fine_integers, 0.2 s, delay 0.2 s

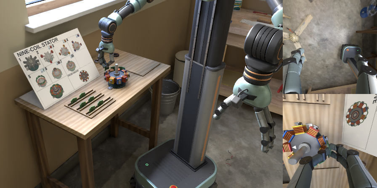R 245 -397 101, 2 -9 -100, 35 -93 9, 0, tips 0 -6 145, 12 5 146, -12 6 146. L 464 546 376, 0 0 -100, 0 -100 0, 126, tips 0 75 145, 12 -74 147, -12 -74 147. Base. Camera 1031 795 835, -56 -63 -54, -76 65 4
24496,-39677,10110,30038,5367,47,0,0,-581,14452,1151,541,14611,-1152,569,14588,46406,54642,37581,31399,-3,-33,12610,0,7514,14544,1151,-7409,14653,-1152,-7409,14653,0,0,0

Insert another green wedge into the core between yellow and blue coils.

24359,-39433,9994,30243,4572,118,0,0,654,13816,1152,-450,14211,-1152,-310,14200,46424,54681,37561,31404,-2,-20,12610,0,7516,14543,1151,-7410,14652,-1152,-7410,14652,-11,18,3
